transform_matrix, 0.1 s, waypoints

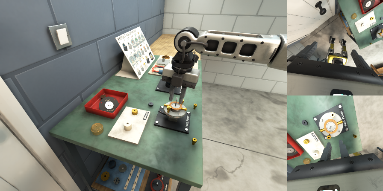R 429 -316 156, 0 0 -100, -80 -59 0, 26. L 380 136 458, 0 0 -100, 0 -100 0, 110. Base. Head -25 36. Camera 119 -37 460, 73 -34 -59, -42 -91 0
right matrix: 0.594 -0.805 0.004 0.429 -0.805 -0.594 0.000 -0.316 0.002 -0.003 -1.000 0.156; gripper: 0.026
left matrix: 1.000 0.001 0.001 0.380 0.001 -1.000 -0.001 0.136 0.001 0.001 -1.000 0.458; gripper: 0.110
base: 0.000 0.000 0.000
head: -0.437 0.628

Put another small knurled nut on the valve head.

right matrix: 0.972 -0.237 0.003 0.389 -0.237 -0.972 -0.001 -0.326 0.003 0.000 -1.000 0.156
left matrix: 1.000 0.001 0.001 0.380 0.001 -1.000 -0.001 0.136 0.001 0.001 -1.000 0.457
base: -0.001 0.000 0.000
head: -0.430 0.622
